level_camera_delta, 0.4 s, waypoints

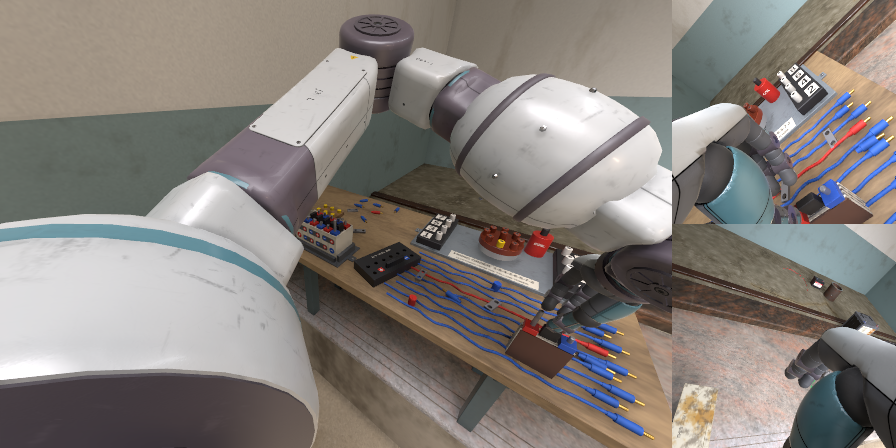R 678 138 -72, 0 100 0, 94 0 33, 119, tips 21 -14 152, 30 130 154, 6 130 155. L 399 351 266, -10 98 15, -65 5 -76, 21, tips 21 -37 153, 34 -79 154, 9 -79 154. Base. Head 70 31. Camera 497, 0 52 86, 100 0 0

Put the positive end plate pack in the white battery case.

R500500501 L501531501500500499503t500502500i500498500m500498500 B500500500
